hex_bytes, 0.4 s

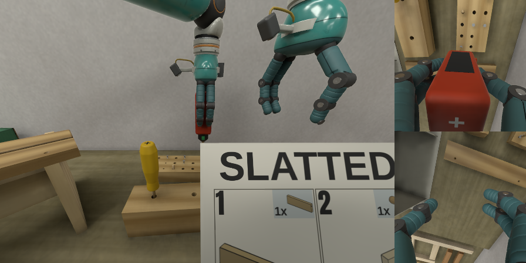R 166 56 243, 3 100 -5, -36 6 93, 64, tips 0 -41 146, 12 41 147, -12 40 146. L 18 106 360, -1 100 -2, 1 2 100, 35, tips 0 25 144, 12 -27 146, -12 -27 146. Base. Head 0 22. Camera 1069, 0 38 93, 100 0 0

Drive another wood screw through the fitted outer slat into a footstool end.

8008008008008008007D880080080080080080080080080080280B889800800800D79800800800800800800800800800800800800800800
